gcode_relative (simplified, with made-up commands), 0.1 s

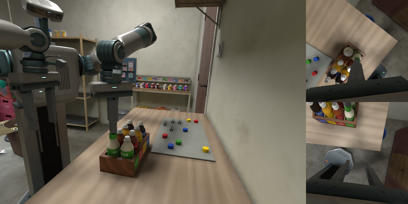R 410 -156 979, 0 0 -100, 40 -92 0, 60. L 582 -5 956, 0 0 -100, -37 -93 0, 0. Base. Camera 978 -325 1180, -56 79 -24, 81 59 4

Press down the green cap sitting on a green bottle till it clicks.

T2 G91 G1 X0.0 Y-0.1 Z-3.1
